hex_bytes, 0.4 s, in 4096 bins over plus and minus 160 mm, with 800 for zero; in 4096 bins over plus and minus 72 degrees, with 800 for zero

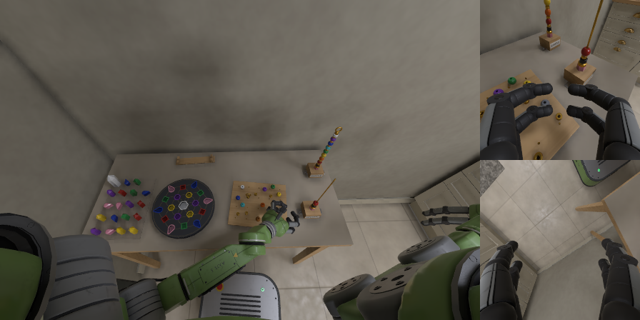R 646 589 158, 0 100 0, -83 0 56, 126, tips 18 -74 147, 18 74 147, -18 74 147, -18 -74 147. L 189 732 272, 62 53 58, 69 0 -73, 20, tips 18 18 131, 18 -18 131, -18 -18 131, -18 18 131. Base. Camera 808, 0 81 58, 100 0 0

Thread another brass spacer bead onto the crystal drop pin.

8008008008008008000008008008008008008008008008008008008007E580380D800800800D69800800800800800800800800800800800800800800800
